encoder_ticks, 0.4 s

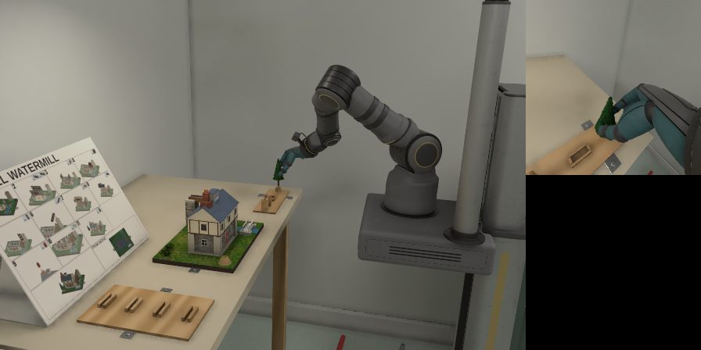R joints -30 50 -72 130 -50 -48 124, 462 -218 85, 51 28 -81, 48 -88 0, 12, tips 13 22 105, 12 56 106, 5 37 57. Torso joints 571. Base. Camera 116 1315 566, 24 -92 -30, -97 -26 1
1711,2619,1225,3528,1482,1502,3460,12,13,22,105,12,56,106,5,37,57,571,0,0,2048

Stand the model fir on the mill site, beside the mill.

1267,2527,1071,3698,1562,1752,3535,0,13,28,104,13,51,105,5,37,58,571,0,0,2048
